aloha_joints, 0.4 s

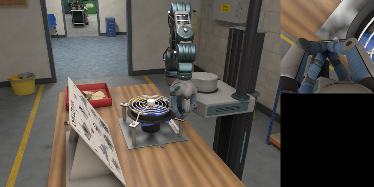R joints 14 -87 13 110 0 56 168, 323 301 118, 0 1 -100, -7 -100 -1, 5, tips 0 -12 158, 13 0 157, 0 12 157, -12 0 157. Torso joints 598. Base. Camera 723 1159 597, -23 -90 -38, -97 25 -1
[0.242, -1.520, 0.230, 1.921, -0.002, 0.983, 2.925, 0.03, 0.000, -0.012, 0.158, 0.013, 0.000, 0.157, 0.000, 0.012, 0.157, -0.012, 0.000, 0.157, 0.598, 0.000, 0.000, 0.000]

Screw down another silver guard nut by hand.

[0.287, -1.566, 0.245, 1.870, -0.002, 1.021, 2.310, 0.00, 0.000, -0.011, 0.157, 0.009, 0.000, 0.156, 0.000, 0.009, 0.156, -0.011, 0.000, 0.157, 0.597, 0.000, 0.000, 0.000]
